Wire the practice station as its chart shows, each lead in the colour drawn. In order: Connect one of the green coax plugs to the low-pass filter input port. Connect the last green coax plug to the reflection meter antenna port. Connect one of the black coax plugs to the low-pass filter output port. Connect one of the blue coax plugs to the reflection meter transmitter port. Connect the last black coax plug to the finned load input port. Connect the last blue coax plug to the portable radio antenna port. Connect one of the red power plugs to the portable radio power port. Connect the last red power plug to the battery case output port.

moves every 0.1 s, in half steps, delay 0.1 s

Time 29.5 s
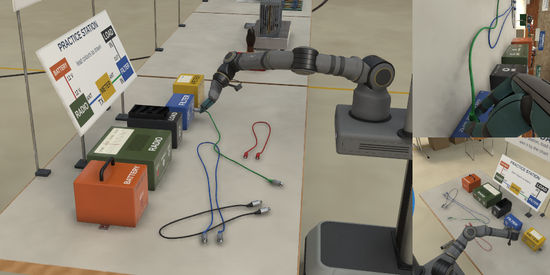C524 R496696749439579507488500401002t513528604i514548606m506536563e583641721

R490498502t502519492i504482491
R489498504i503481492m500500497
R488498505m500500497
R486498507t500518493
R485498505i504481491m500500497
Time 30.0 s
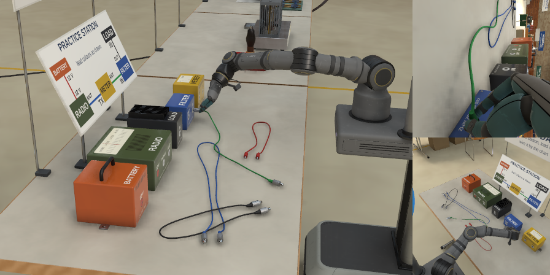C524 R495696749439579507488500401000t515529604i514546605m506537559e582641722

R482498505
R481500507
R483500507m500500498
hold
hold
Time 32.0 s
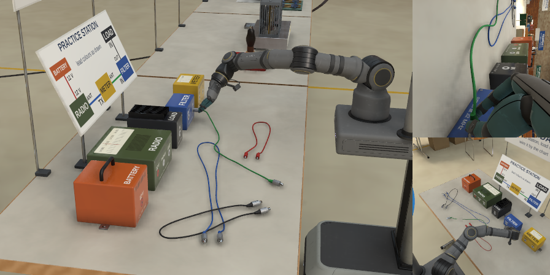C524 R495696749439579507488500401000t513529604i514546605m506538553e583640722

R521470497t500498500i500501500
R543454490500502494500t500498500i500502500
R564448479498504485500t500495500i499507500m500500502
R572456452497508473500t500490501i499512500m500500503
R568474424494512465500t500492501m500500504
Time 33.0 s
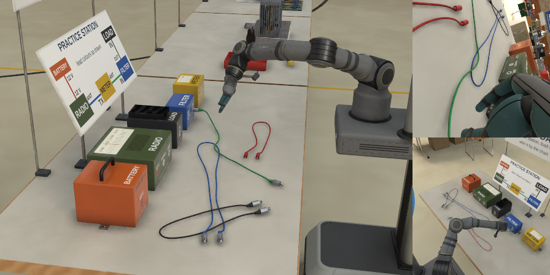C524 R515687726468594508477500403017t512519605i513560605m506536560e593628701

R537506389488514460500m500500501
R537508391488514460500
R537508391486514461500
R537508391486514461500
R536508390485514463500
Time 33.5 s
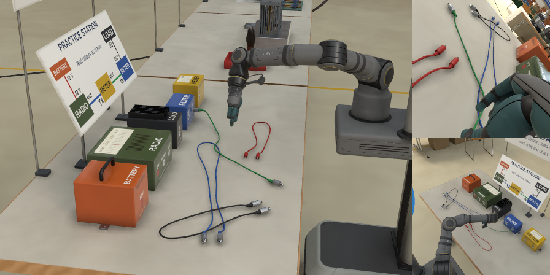C524 R524689700499600501467500406017t512518605i513560605m505536562e599628692

R536508390483512461500
R537508391482514463500
R539508393482514463500
R539510393481514464500
R537510391479514463500
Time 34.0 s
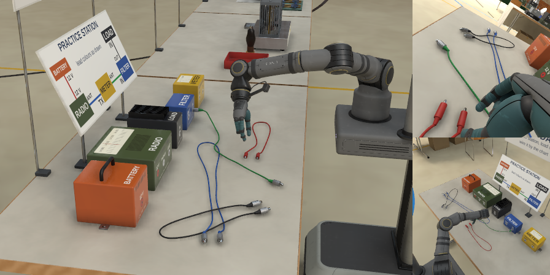C524 R534690675527595487457500410017t512518605i513560605m505536562e603629687

R537510391479514463500
R537510391478514465500e505506491
R537510394479514466500
R537512394477514466500
R538516397478512467500
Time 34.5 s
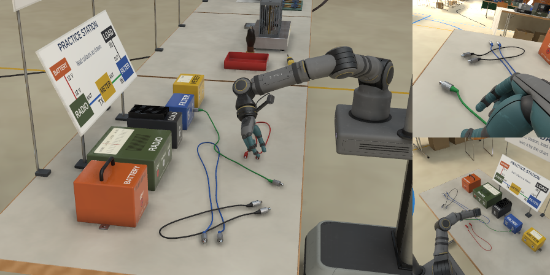C524 R543693649551581469448500415017t512518605i513560605m505536562e605631684

R534526410480512471500
R527530430483510477500
R514528459
R506520484
R501512499
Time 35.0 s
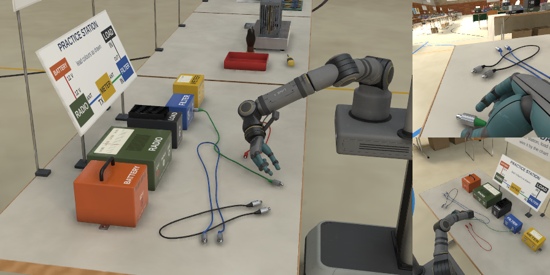C524 R550698630563563455441500419017t512518605i513560605m505536562e605637681

hold
hold
R499498501499500499500
hold
hold
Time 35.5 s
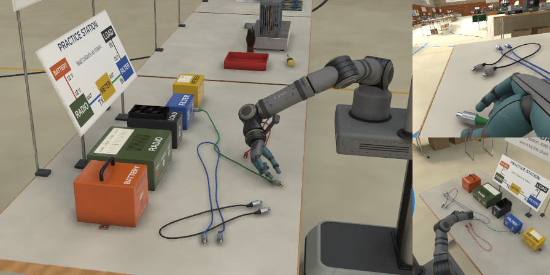C524 R550699629563563454441500419017t512518605i513560605m505537562e605638681

R501506496
R502514489
R502522483
R500524482
R498520485
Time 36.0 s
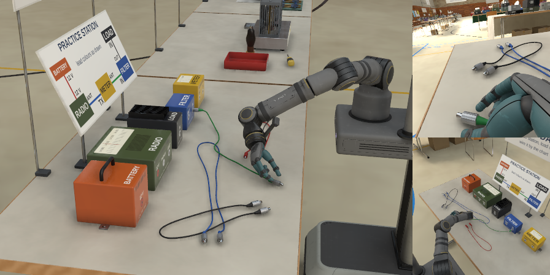C524 R551701627563563454441500419017t512518605i513560605m505536562e604640681

R498514490
hold
R501502499
Ri500501500
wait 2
R501500501t499504499i500498500
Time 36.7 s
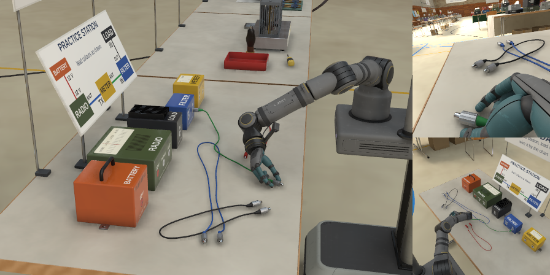C524 R550704625563563454441500419017t514518605i513559605m505537562e604643681

Rt499506500i500496500
hold
Rt499504500i499495500
Rt499505500i500495500
Rt499505500i500495500
R501500501501500501500t499505500i500494500
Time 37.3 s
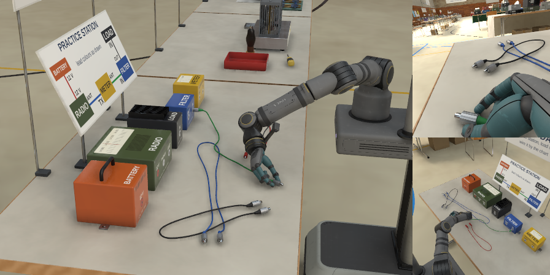C524 R550704625563563454441500419009t513524605i513555606m505537562e604642681

R501498501t499505500i500494500
R500484503t499505498i500495498
R499470507500504500500t501515495i502486495m500500498
R494450524500516500500t502523490i504479490m500500497
R490442547500530500500t502515495i503486495
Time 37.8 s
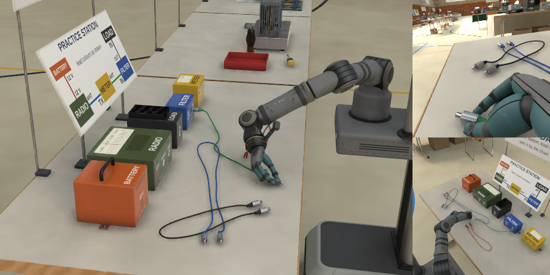C524 R550702625562563454440500420004t513527605i513551605m505537562e605641680

R487450572500540500500t502511496i502489496m500500497
R483468589500544500500m500500497e537444498
R481484598500544500500t502514495i501487495e530460500
R479490602500544500500t502517494i502485494m500500497
R481494600500544500500t503519493i503482493
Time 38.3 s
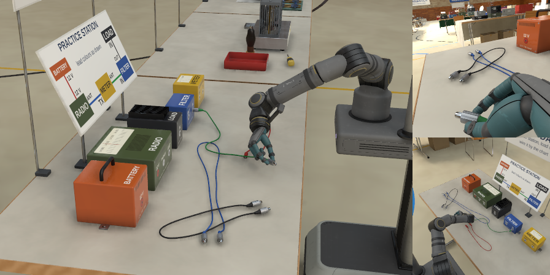C524 R547693640546563438420500440003t513528604i513550605m505537557e613627680

R481498600500544500500t502517494i502484494m500500498
R479500599500544500500t503519493i503483493m500500498
R479500599500546500500t502512496i501489496m500500498
R479500599500546500500t502511496
R481500598500546500500m500501498
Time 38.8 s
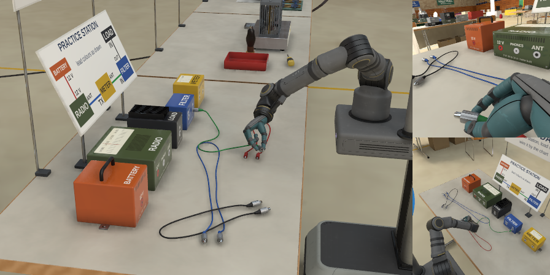C524 R541693662522563425404500472003t513528604i516551606m505537554e615621682

R481500598500546500500i500489496
R481500598500546500500
R481500598500544500500
R481500598500544500500
R479500596500546500500
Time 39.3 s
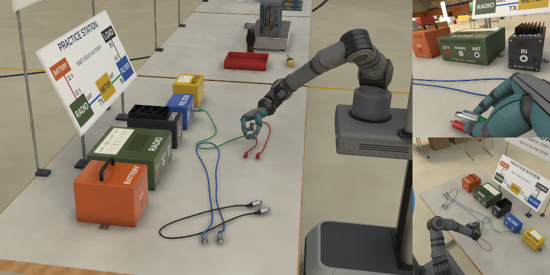C524 R536693683494563422400500507004t514528604i513551605m505538552e615618684

R479500596500546500500
R479502596500546500500
R479502596500546500500e490504502
R479500596500546500500e490508499
R480500595500546500500
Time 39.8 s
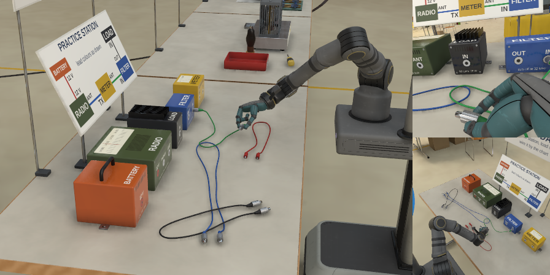C524 R531693705467562429409500542004t514528604i513551605m505538552e613617686

R480500595500546500500
R479500593500546500500t502513496i502488496
R478500595500546500500
R479500593500546500500t502515495i502486494
R479502593500546500500t502518494i503483493
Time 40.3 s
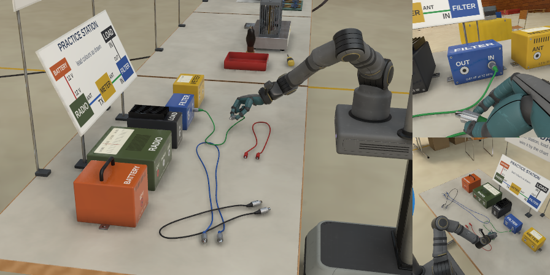C524 R525693727445562445430500571004t514528604i513551605m505538552e610618688

R479502593501546501500t503520493i504481492e479520503
R477500592501546501500t503522491i504479491e478522504
R477500592501546499500t503524490i503477489e476522506
R477500592500546500500i500476488e473516516
R476500594500546500500t505524490e470516522
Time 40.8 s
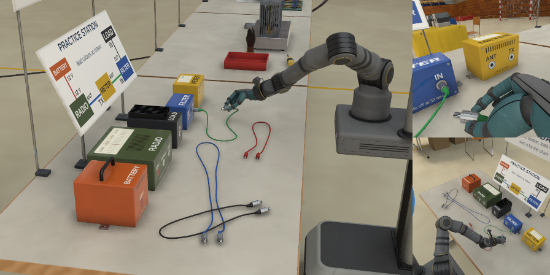C524 R520693749429562468459500591003t513529604i515550605m505538552e605622690

R476500594500548500500i504477489
R475502592500548500500
R472502590500546500500
R464504586501544501500
R453506571501540501500
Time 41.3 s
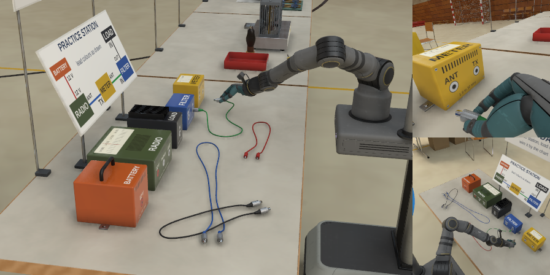C524 R514694770422562495494500600003t515529604i513550605m505538552e597626696

R448510553500536500500
R457508531500522500500
R473506516t502521491i504480491
R486502507t500514495i502487495
R496500502500500500500t500510496i502490496
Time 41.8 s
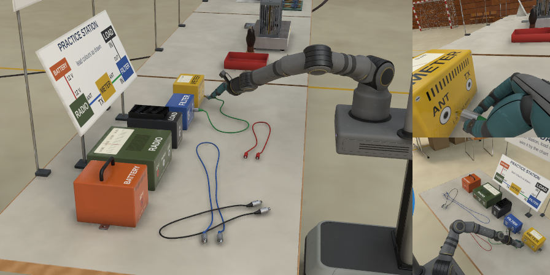C524 R504696782423562513517500599003t515529604i513550605m505538552e590634702

hold
hold
hold
R499498501
hold
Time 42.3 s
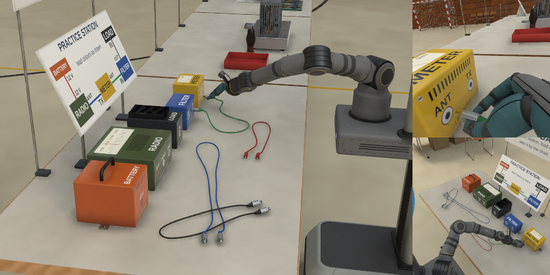C524 R504696782423563513517500599004t514528604i514551605m505538552e590635703

R494500500500498497500
R492502501498496496500
R486502501500494494500
R486502501500492494500
R487502502
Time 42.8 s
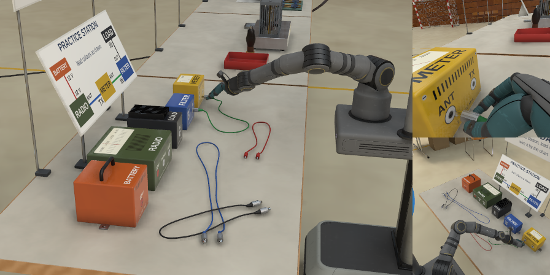C524 R502696782424564512515500599004t514528604i514551605m505538552e589634705

R487500502
R487500502
R486500501
R484498500
R483498498t502514496i502487496
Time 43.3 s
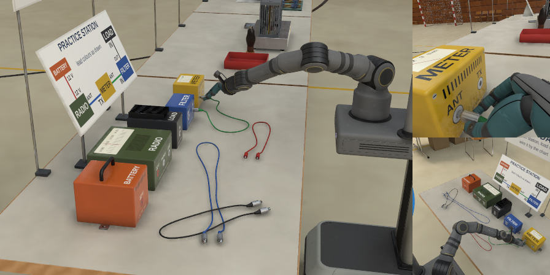C524 R500696782425565510513500599004t513528604i513551605m505538552e588634707

R483498498t502516495i502485495
R481500497t503518493i503482493
R480500498t504520492i504479491
R479500497t506521491i505476489
R481500497t506522491i505475489
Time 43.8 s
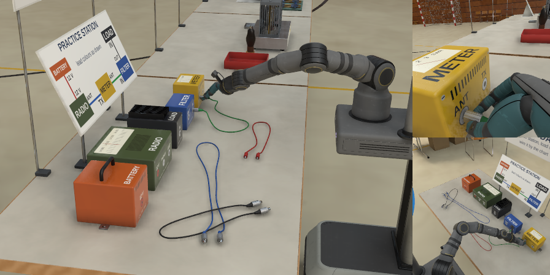C524 R498696782425566510513500599003t512530604i513552605m505538552e587635708

hold
hold
R493500499
R500500500
R504500501
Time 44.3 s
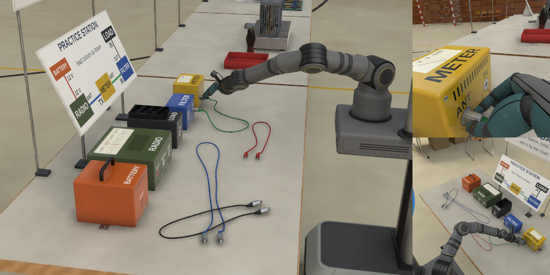C524 R497696782425566510514500599002t512530604i513551605m505538552e587635709

R506500502
hold
R503498503t504520492i504479491
Rt504522491i504478490
Rt504523490i505477489
Rt503517494i503483493
Rt502510497i501490496
R501496501t501504499i501496499
R501494501t500500499i500501500
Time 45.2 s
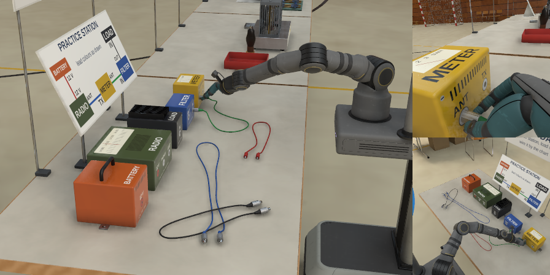C524 R498696783425565510513500599004t514528604i513551605m505538552e587634708

R506486500t500499500i500501500
R514478499t500499500i500502500
R532466497t500498500i500502500
R549460493t500494500i500506500m500500502
R563460489t500493500i500507500m500499506
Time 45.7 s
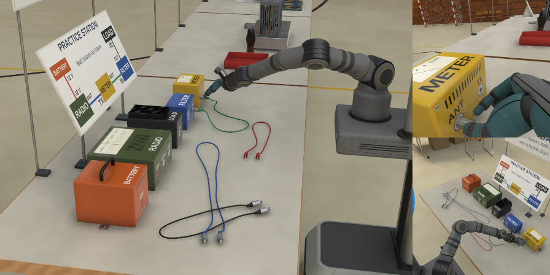C524 R501692782425565510513500599008t513525604i513554605m505538552e589631707

R567466487m500499507
R556478491m500499506
R539486495m500500505
R520492499
hold
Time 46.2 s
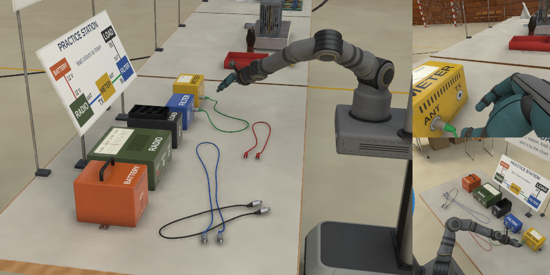C524 R513686780425565510513500599016t513519604i513560605m505536561e597622701

Rt499499500m500500501
hold
hold
B500502500
R501500501 B500506500
B500512500
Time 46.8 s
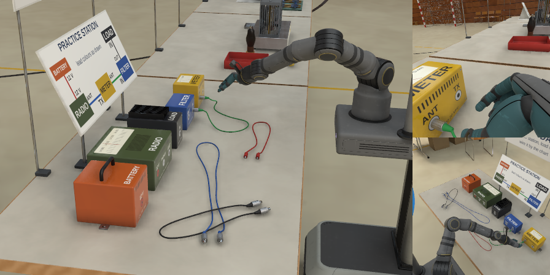C524 R514686780425565510513500599017t512519604i513560605m505537562e597621700

B500520500
B500527500
B500534500
B500539500
B500545500
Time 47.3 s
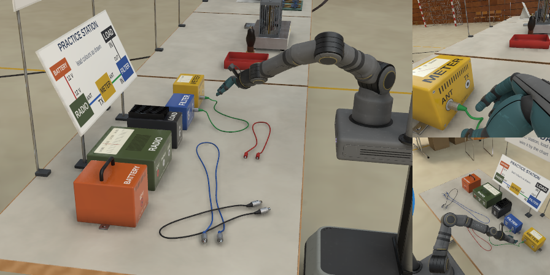C524 R512686767425565510513500599017t512519604i513560605m505536562e595621689

B500551500
B500557500
B500561501
B500565501
B500568500
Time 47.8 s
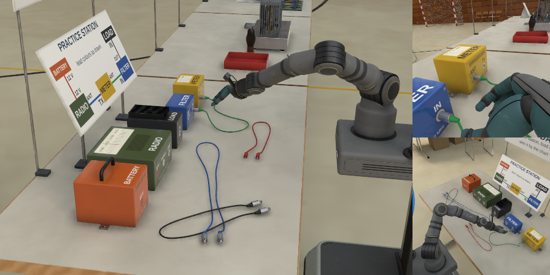C524 R507686739425565510513500599017t512519604i513560605m505536562e591621663

B500571500
B500574500
B500576500
B501577500
B501577500
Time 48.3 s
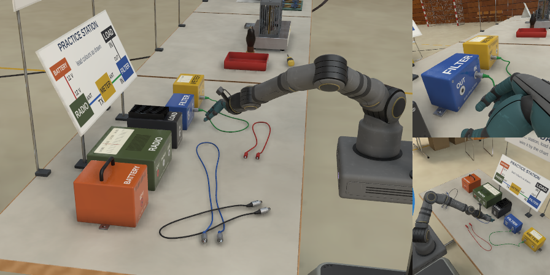C524 R500686702425565510513500599017t512519604i513560605m505537562e584621626

B500576500
B500576500
B500575501
B500573501
B500569500
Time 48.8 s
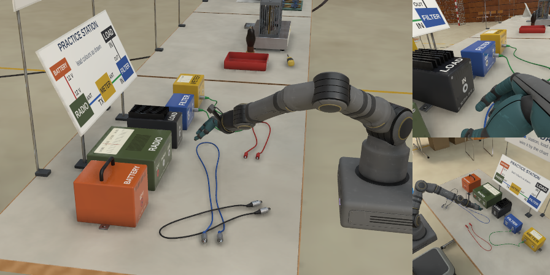C524 R493686663425565510512500599017t512519604i513560605m505536562e577621587

B500566500
B500562500
B500558500
B500553500
B500548500
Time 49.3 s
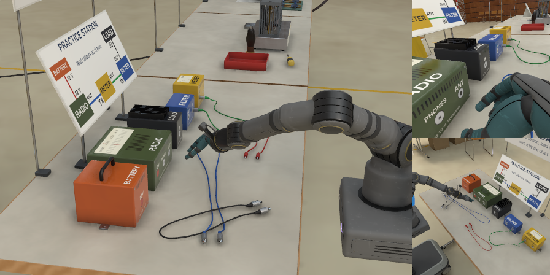C524 R487686631425565510513500599017t512519604i513560605m505536562e571621554

B500542500
B500536500
B500530500
B500523500
B500516500
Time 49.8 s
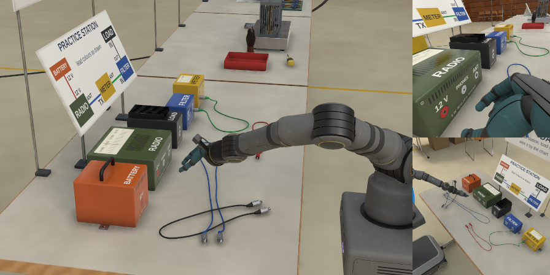C524 R484686612425565510513500599017t512519604i513560605m505536562e567621534

B500509500
hold
hold
hold
hold
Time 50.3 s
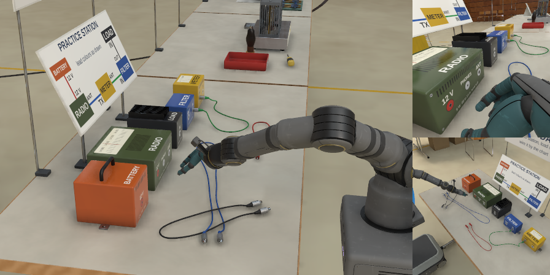C524 R483686609425565510513500599017t512519604i513560605m505537562e567621529

R514498496
R528494490501500499500
R539490486506496487500
R540490485513492474500
R541490483518490465500
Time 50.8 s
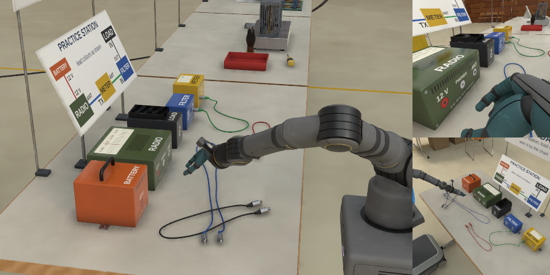C524 R488685607428568510511497599017t512519604i513560605m505536562e569620527

R543488482520490462500
R544488480520492462500
R546488482520492462500
R547490480520494462500
R548490479520496459500
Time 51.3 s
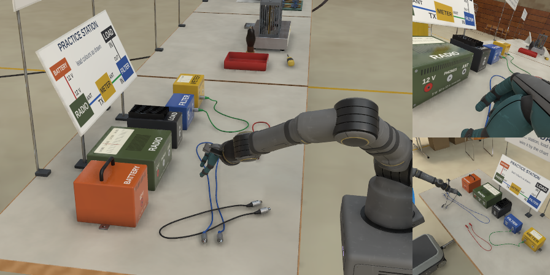C524 R499683602449584518500480598017t512519604i513560605m505536562e576615523

R550488477520496459500
R551488478517496459500
R552488477516498458500e534476498
R552490477514498457500e531474504
R554490475511498457500
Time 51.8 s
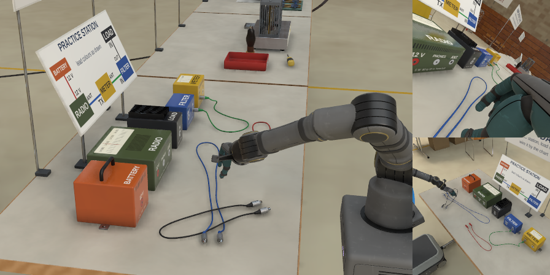C524 R512680597477593529489468594017t512519604i513560605m505536562e584611520

R555490477510498455500
R555492477506500454500
R554496478503500454500
R551502478500498455500
R550512480499498456500
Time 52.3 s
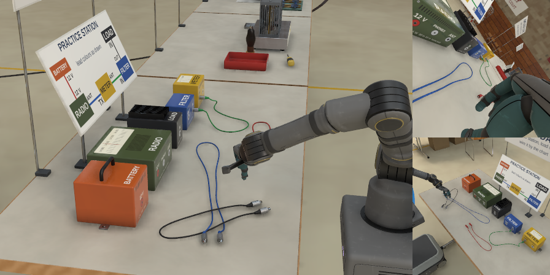C524 R525679592509593535476468592017t512519604i513560605m505536562e591605522

R539526483497496455500
R523540489494496455500
R505550494494496455500
R493554499493494457500
R486556501493492457500e434538514
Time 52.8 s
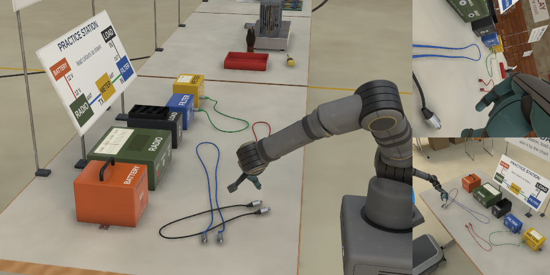C524 R532686589540585533464481591017t512519604i513560605m505536562e587606523

R483554504493492457500
R488554505493490459500
R493556507495490463500e450556496
R502554515496492475500e465554485
R509550524e476550482
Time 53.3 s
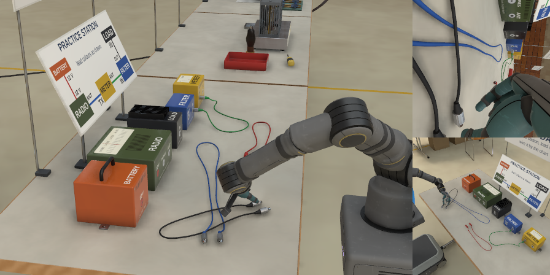C524 R530698589563570534454498589017t512519604i513560605m505536562e573616525

R510534522e487530488
R508520515
R503506508
hold
hold
